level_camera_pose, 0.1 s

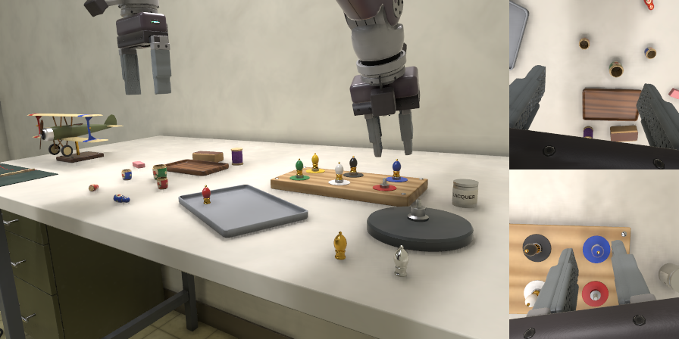R 223 111 644, 25 92 29, 90 -11 -41, 36. L -197 -1 738, 0 100 0, -71 0 71, 94. Camera 188, -1 21 98, 100 4 0
R556528411525592529590489459036 L451500434500600500429500571094

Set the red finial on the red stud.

R550524410524593528597478492036
